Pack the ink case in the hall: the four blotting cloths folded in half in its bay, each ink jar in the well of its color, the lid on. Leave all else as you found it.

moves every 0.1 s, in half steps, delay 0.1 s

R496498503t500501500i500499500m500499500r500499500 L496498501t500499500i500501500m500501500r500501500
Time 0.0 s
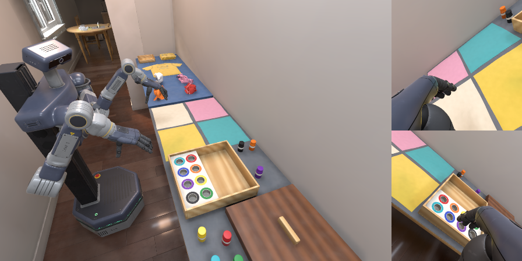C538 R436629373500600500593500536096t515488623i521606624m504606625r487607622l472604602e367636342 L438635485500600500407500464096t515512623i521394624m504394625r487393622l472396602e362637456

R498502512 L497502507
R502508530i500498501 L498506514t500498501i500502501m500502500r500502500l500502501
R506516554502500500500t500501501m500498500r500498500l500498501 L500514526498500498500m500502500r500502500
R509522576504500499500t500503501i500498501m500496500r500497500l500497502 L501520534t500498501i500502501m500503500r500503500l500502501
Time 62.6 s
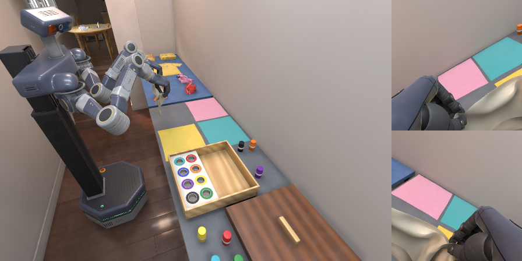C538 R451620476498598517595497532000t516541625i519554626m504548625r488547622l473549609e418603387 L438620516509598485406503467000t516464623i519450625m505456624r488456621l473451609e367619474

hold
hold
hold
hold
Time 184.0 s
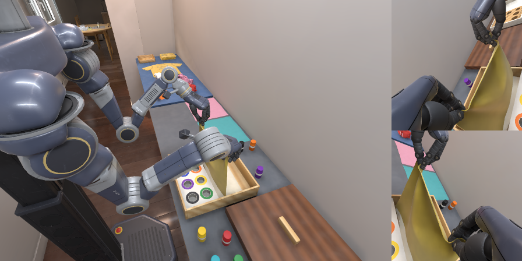C538 R521625359507599513551486585000t514551620i522554626m504556626r488549622l473551609e448626322 L503621409514599495407514535000t515453623i522445627m502453625r487453621l472452609e421626402

R500500498 L498504502
R498506500498498500500 L499508506500502502500
R498514502 L501516508
R501520504498498500500 L508522511503502504500
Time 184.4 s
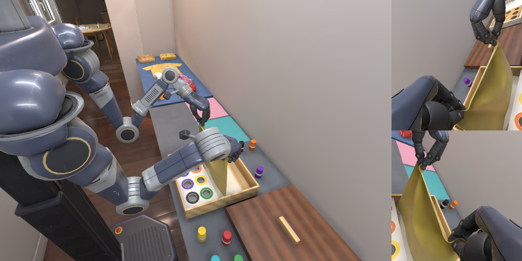C538 R521626359507599512550486586000t514551620i522554626m504556626r488549622l473551609e448626322 L503623410513599495408514536000t515453623i522445627m502453625r487453621l472452609e421626402

R507524505496498501500 L512526512503502506500
R513522506494498503500 L516524512503502506500
R519520505494500503500 L520522509503500506500
R523518507 L522520509503500506500
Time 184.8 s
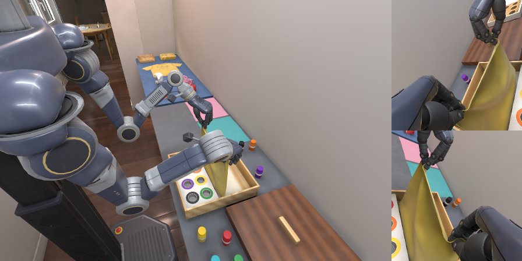C538 R523631361504599509549490587000t514551620i522554626m504556626r488549622l473551609e448626322 L506627411509599496408510537000t515453623i522445627m502453625r487453621l472452609e422626403

R525518506496500501500r500499500 L520520509503500506500
R523518507494500501500 L520520509503500504500
R521518507494500503500 L520520509503500504500
R523518507494500501500 L520522511505500505500
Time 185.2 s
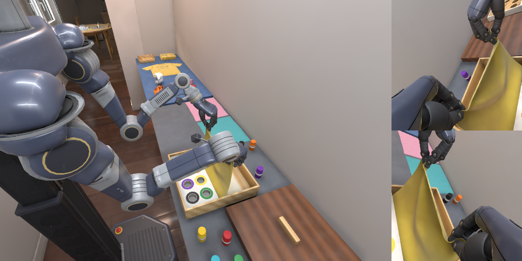C538 R528635362503600506549493587000t514551620i522554626m504556626r488548622l473551609e451625325 L511632413506600497407507537000t515453623i522445627m502453625r487453621l472452609e425624403

R523520507494500501500 L520522511505500505500
R523520505494500501500 L522522509503502506500
R523520505496500501500 L520522509503502506500
R523520507496500501500 L520522511503500504500
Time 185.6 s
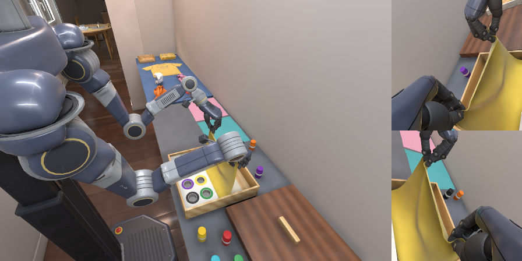C538 R534641364501600502549498587000t514551620i522554626m504556626r488548622l473551609e455623327 L517637415501600499407502538000t515452623i522445627m502453625r487453621l472452609e430622404

R521520505494500501500e517488518 L520522511503500504500
R521520505494500501500 L520522511503500506500
R521520507494500501500 L520522511503500506500
R523520505494500503500 L518522510503500506500
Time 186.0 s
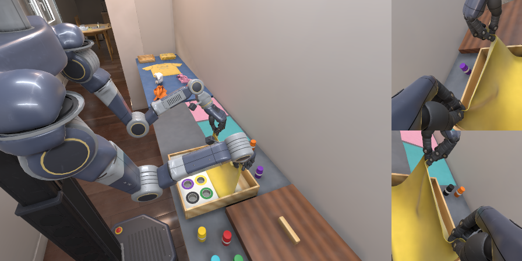C538 R538645366499600499549502587000t514551620i522554626m504556626r488548622l473551609e458622330 L521642416498600500407498537000t515452623i522444627m502453625r487453621l472452609e433621405

R523520505 L520522509503502504500
R521520505496500501500 L520522509505502503500
R521520505494500501500 L518522512505500505500
R523520505494500501500 L518524512503500506500
